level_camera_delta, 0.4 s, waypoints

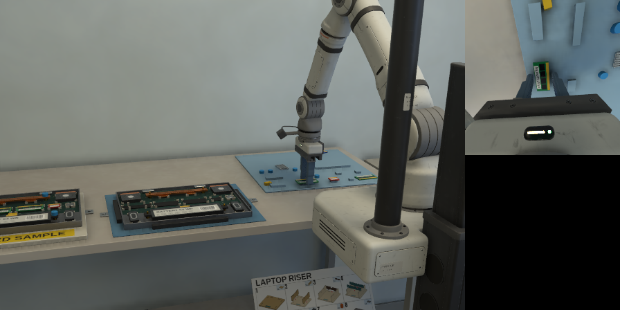R 238 583 1647, 0 100 0, -24 0 97, 38. Base. Camera 1430, 0 30 95, 100 -1 0

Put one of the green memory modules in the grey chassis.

R500500500500499500485 B500500500
